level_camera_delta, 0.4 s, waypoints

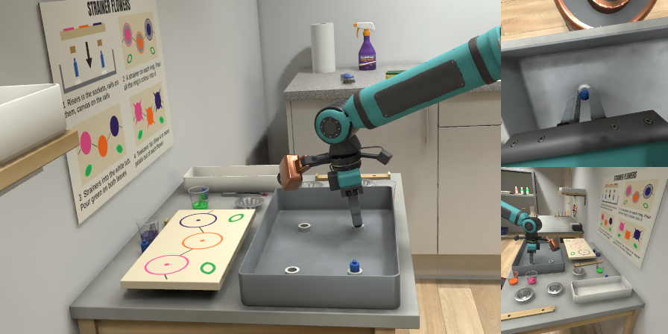R 194 517 1261, 14 99 -2, -9 0 -100, 17. Camera 550, -2 29 96, 100 8 0

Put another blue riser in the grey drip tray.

R501502500500500500483
